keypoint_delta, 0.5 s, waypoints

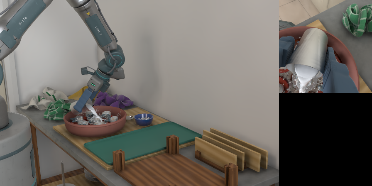R -243 520 1677, -55 82 16, 30 0 96, 58. Base. Camera 622, -1 28 96, 100 4 0

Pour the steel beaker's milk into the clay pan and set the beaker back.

R523527493463461526455460500 B500500500
